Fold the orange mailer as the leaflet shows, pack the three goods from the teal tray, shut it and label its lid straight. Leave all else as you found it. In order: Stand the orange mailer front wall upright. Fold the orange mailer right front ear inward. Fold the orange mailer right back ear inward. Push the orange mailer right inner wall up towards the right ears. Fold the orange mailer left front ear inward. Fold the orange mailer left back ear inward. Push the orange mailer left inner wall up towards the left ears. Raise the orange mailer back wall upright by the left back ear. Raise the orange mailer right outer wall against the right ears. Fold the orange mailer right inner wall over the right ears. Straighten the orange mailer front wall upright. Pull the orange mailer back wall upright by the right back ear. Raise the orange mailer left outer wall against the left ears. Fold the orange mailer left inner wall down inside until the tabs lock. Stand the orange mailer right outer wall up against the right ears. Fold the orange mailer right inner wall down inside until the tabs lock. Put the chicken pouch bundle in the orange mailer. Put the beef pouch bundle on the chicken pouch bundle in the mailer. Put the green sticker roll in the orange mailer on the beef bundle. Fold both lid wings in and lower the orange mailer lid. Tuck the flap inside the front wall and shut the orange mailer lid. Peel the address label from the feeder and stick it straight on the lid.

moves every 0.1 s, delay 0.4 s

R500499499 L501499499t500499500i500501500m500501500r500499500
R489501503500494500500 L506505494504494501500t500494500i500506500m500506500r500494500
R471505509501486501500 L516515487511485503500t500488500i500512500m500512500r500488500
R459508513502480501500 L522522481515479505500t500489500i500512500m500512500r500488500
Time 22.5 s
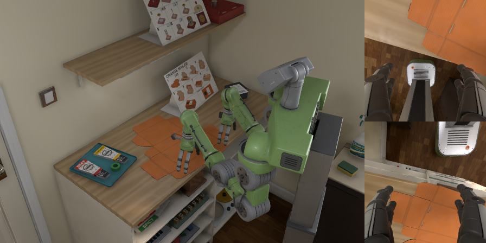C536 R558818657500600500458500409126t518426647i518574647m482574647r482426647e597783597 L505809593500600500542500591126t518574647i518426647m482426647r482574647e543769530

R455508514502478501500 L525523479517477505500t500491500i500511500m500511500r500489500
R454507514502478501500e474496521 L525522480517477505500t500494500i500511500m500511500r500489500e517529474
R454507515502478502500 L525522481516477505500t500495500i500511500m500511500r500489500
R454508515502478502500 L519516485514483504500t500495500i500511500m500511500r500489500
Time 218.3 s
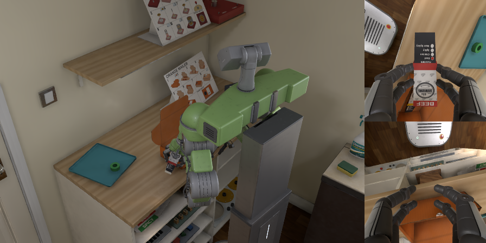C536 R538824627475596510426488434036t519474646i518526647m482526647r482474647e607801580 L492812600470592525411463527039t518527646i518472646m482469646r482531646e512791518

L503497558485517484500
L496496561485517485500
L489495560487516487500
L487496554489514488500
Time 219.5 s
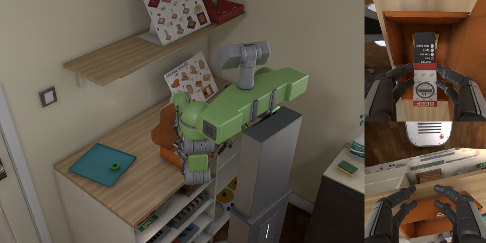C536 R538824628475596510426488434036t519474646i518526647m482526647r482474647e607801580 L501818647507599508426500567039t518527646i518472646m482469646r482531646e507780569

L500516499
L500511499500500500500
hold
hold
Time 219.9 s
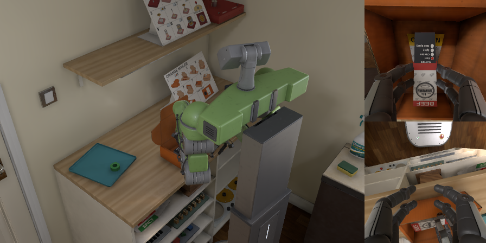C536 R538824628475596510426488434036t519474646i518526647m482526647r482474647e607801580 L501830647507599508426500567039t518527646i518472646m482469646r482531646e507786568

hold
hold
L501499498
L500500498
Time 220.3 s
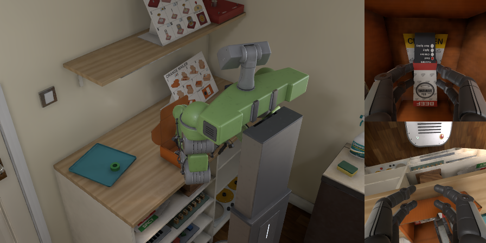C536 R538824628475596510426488434036t519474646i518526647m482526647r482474647e607801580 L501834647507599508426500567039t518527646i518472646m482469646r482531646e507787568

hold
hold
hold
Lt500495499i500508498m500508498r500493499
Lt500499500i500501500m500501500r500499500
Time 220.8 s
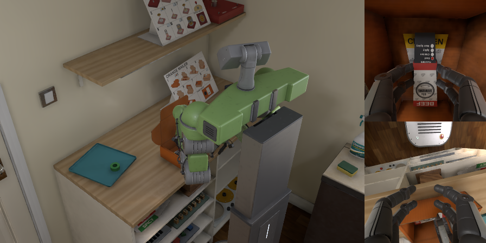C536 R538824628475596510426488434036t519474646i518526647m482526647r482474647e607801580 L501834647507599508426500567039t518527646i518472646m482469646r482531646e507787567

Lt500501500i500499500m500499500r500501500
Lt500501500i500499500m500499500r500501500
Lt500502500i500499500m500499500r500501500
Lt500502500i500498500m500498500r500502500
Lt500510500i500491500m500492500r500508500
Lt500516500i500484500m500485500r500515500
Lt500513500i500488500m500489500r500511500
Lt500506500m500496500r500504500
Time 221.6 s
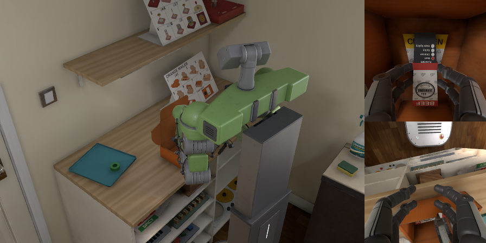C536 R538824628475596510426488434036t519474646i518526647m482526647r482474647e607801580 L501834647507599508426500567046t518530646i518468646m482466647r482535646e507787567

hold
hold
L500485498r500499500
L500461498
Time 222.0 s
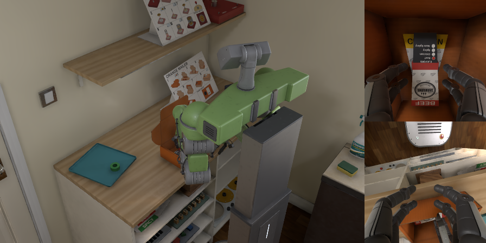C536 R538824628475596510426488434036t519474646i518526647m482526647r482474647e607801580 L501834647507599508426500567074t518545646i518455646m482454647r482546647e507787567

L498446496500495500500
L494449490499487500500
L485459477499479500500
L473465461498473500500
L465473451498470500500
